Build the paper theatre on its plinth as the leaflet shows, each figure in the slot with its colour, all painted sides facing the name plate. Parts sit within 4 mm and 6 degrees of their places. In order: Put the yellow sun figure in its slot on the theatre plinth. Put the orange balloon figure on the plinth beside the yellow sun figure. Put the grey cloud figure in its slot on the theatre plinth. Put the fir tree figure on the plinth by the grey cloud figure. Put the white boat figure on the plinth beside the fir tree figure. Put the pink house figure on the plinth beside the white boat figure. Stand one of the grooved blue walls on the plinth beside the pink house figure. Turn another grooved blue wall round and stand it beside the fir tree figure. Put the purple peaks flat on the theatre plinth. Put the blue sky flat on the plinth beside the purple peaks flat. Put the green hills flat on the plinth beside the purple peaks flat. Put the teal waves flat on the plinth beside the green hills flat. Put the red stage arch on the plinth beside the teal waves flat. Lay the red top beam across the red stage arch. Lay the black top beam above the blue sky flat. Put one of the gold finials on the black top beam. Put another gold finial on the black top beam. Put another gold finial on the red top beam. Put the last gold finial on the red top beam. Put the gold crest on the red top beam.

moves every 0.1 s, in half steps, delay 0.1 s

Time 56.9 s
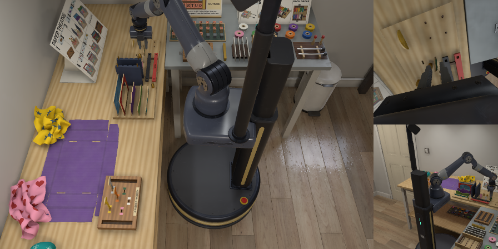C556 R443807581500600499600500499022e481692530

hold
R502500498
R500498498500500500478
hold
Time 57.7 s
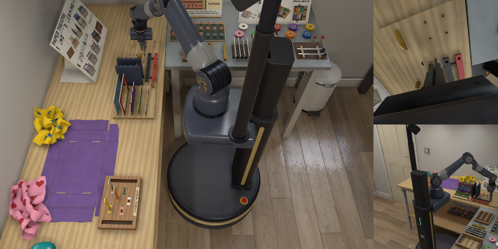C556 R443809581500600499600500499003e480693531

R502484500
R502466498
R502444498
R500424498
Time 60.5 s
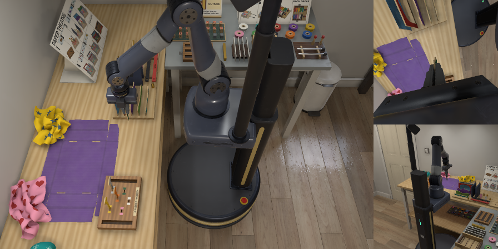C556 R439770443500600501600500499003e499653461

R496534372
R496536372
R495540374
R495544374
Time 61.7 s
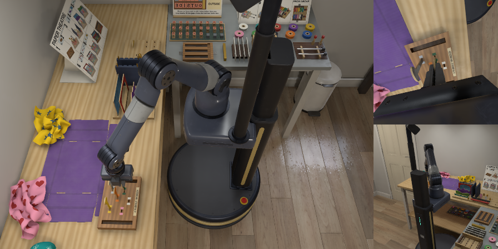C556 R437799380500600501600500499003e479679421

hold
hold
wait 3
R500500504
hold
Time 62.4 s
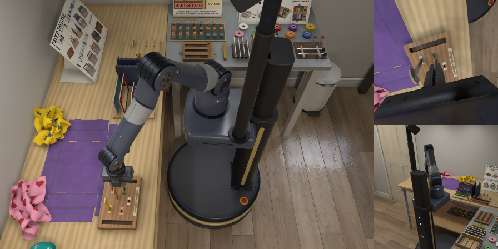C556 R436801380499600501600501499003e478680420

hold
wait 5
R500502500
R500506500
R500508502
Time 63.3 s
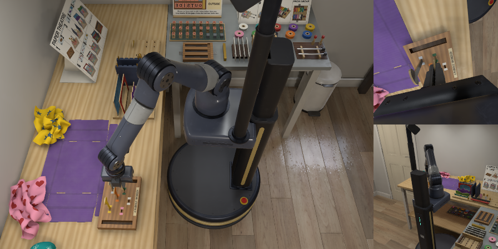C556 R436802380499600501600501499003e478680420

R500508502
R500508502
R502508502
R502508502
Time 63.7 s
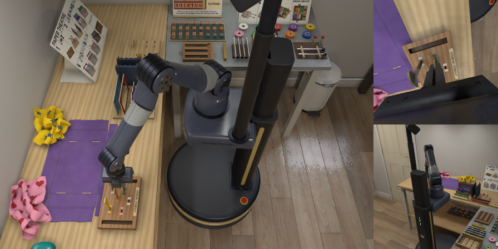C556 R436804380499600501600501499003e477681419

R502508502
R500508502
R500508502
R500508502
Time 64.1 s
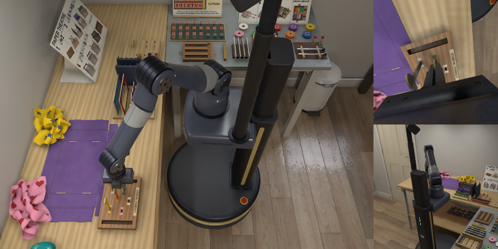C556 R436806380500600501600500499003e476683418

R502508502
R502508502
R502506502
hold
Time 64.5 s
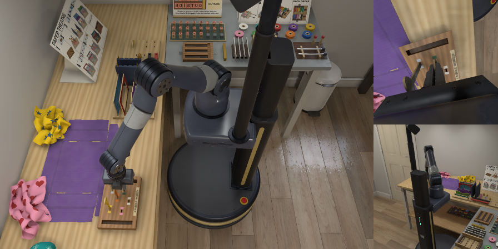C556 R436808380499600501600501499003e476684418

hold
hold
R500498502500500500510
R500498502500500500508
hold
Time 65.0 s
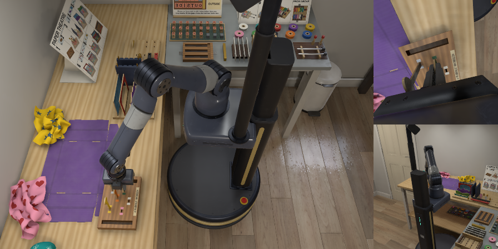C556 R436808380499600501600501499008e476684417

hold
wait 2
R502484502
R502466502
R502448504
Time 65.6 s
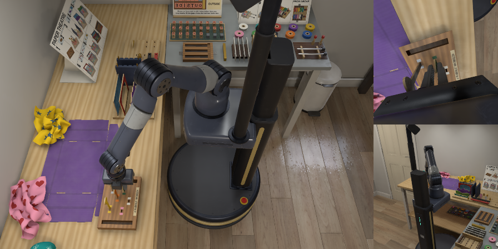C556 R436807380499600501600501499011e476683418

R503438512
R503430544
R502430576500500500511
R503436600
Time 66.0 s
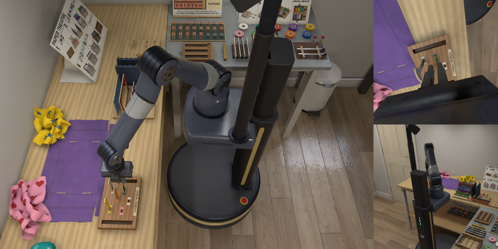C556 R436794384499600501600501499011e481675424

R504448612
R505458620
R505462624
R505468626
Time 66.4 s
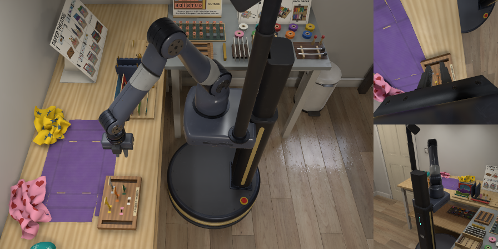C556 R437782408499600500600501499022e487663441

R505472626
R505476626
R504476628
R504480628
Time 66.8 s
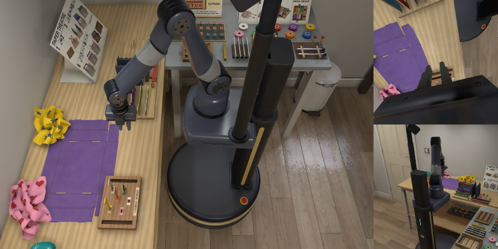C556 R438776435499600500600501499022e494656455

R503484626
R503486626
R504486630
R504490628
